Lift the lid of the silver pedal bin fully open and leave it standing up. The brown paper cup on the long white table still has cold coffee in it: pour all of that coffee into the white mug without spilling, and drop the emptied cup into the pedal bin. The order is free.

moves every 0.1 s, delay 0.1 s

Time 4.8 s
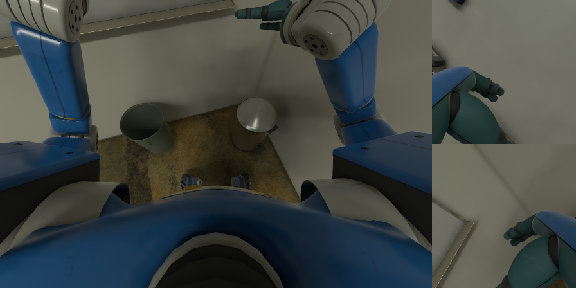C568 R524549352427530561568542560096t515488623i521606624m504606625e598583297 L440533366546520587589490455096t515512623i521394624m504394625e401591290 E499568

hold
hold
hold
R500500499 L500500499
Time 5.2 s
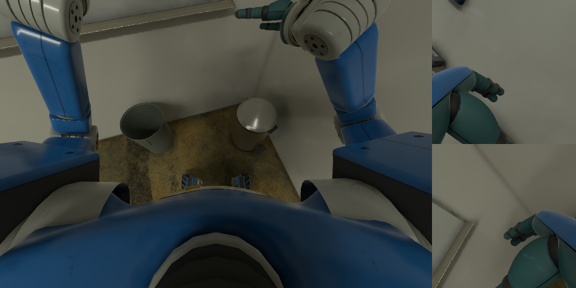C568 R524549352427530561568542560096t515488623i521606624m504606625e598583296 L440533366546520587589490455096t515512623i521394624m504394625e401591290 E499568

R500506499e500508500 L500506499e500508500
R500515499e500516500 L500515499e500516500
R500522499e500523500 L500522499e500523500
R500524500e500525499 L500524500e500525499
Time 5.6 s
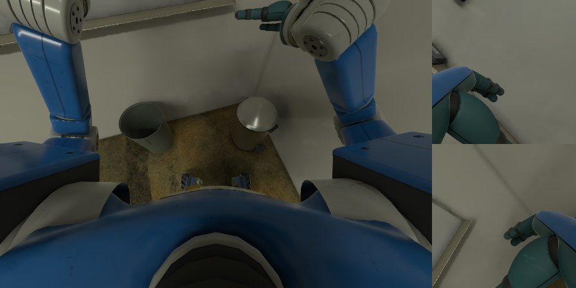C568 R524550352427530561568542560096t515488623i521606624m504606625e598584296 L440533366546520587589490455096t515512623i521394624m504394625e401591289 E499568

R500522499e500524500 L500522499e501524500
R500516499e499519501 L501516499e501518502
R501507499e499510502 Le500509503
Re500503501 L500500499
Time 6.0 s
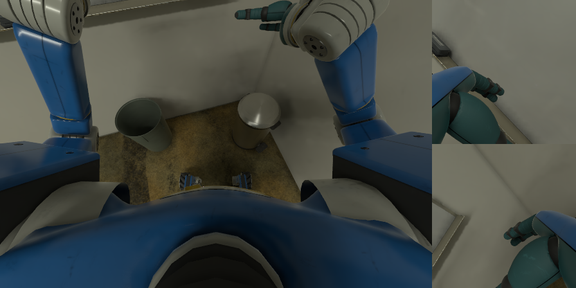C568 R524549352427530561568543560096t515488623i521606624m504606625e598583296 L440533366546520587589490455096t515512623i521394624m504394625e401590290 E499568

hold
hold
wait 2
R499500500500499500500
R499504502500498499500
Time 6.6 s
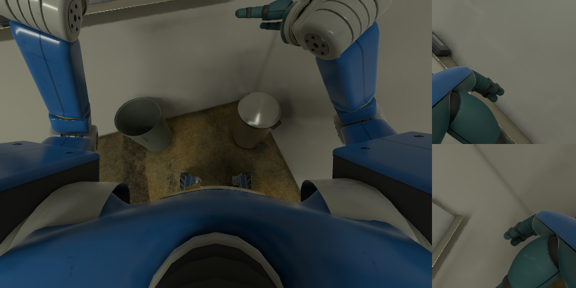C568 R524549352427530561568542560096t515488623i521606624m504606625e598583296 L440533366546520587589490455096t515512623i521394624m504394625e401590290 E499568

R499509504501495497500e502509490
R499515507502493495500e502515485
R499521509503490494500e503520479
R500526510504489493500e504523474
